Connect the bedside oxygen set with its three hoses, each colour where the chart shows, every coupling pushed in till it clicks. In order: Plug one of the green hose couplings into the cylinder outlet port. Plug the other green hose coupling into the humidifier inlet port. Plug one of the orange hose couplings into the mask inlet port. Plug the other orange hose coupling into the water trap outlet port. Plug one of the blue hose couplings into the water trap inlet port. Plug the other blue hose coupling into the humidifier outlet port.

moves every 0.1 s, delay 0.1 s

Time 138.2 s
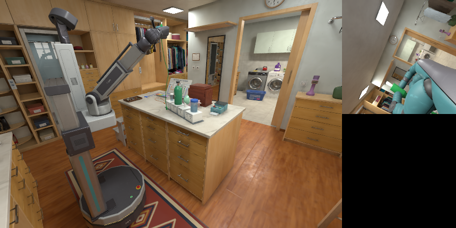C523 R487453548469468589595500533000t519537604i519559603m507533570r492529564l483531556e458491502

R489498551500495500500
R488499551500495501500
R488500551500495501500
R487501551500496501500
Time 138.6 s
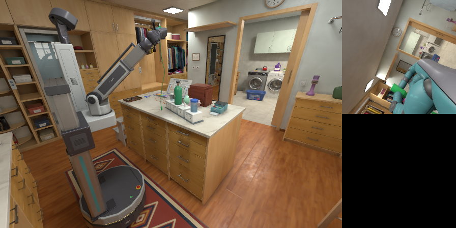C523 R482452570462466586592499540000t519537604i519559603m507533570r492529564l483531556e457490520

R486502550500497500500
R485503550500498500500
R485503550t503526477i505478482
R484503549499500500500
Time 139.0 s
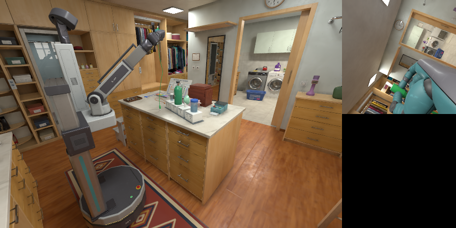C523 R475452592458466584590499545000t519537604i519559603m507533570r492529564l483531556e453491538

R483503549
R483504549498500500500
R482505548497501499500
R482505548497501499500
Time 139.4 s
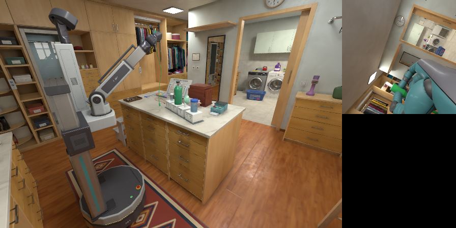C523 R468452614457467584589499545000t519538604i519559603m507533570r492529564l483531556e447490555

R481505547497501499500
R481505547497501499500
R481506547497501499500
R481506547496502498500
